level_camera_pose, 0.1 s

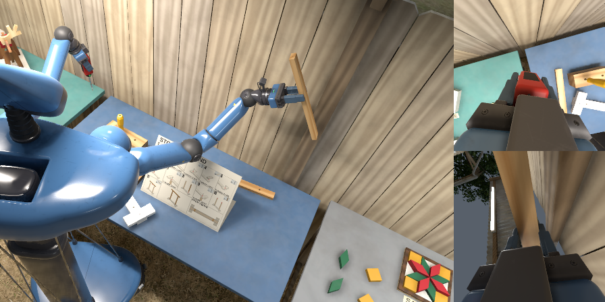R 427 913 1055, 82 -50 -29, 31 -5 95, 38. L -502 1237 1461, 25 92 30, 61 9 -79, 46. Base. Camera 1544, 12 77 63, 99 -15 0
R607728514582450471531495595038 L375809615525592530561509421046 B500500500

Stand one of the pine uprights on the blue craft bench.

R619737506587459474526493596028 L375809615525592530561509421036
